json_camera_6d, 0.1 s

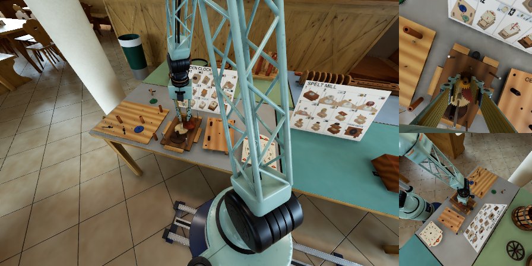R -99 -105 863, -1 64 77, 100 2 -1, 33. Base. Head -30 50. Camera 671, 0 -64 -77
{"arm": {"position": [-0.099, -0.105, 0.863], "rotation": [0.022, -0.771, 0.637, 1.000, 0.023, -0.007], "gripper": 0.033}, "base": [0.000, 0.000, 0.000], "head": [-0.520, 0.881]}

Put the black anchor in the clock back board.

{"arm": {"position": [-0.099, -0.105, 0.862], "rotation": [0.023, -0.771, 0.637, 1.000, 0.024, -0.007], "gripper": 0.037}, "base": [0.000, 0.000, 0.000], "head": [-0.520, 0.881]}
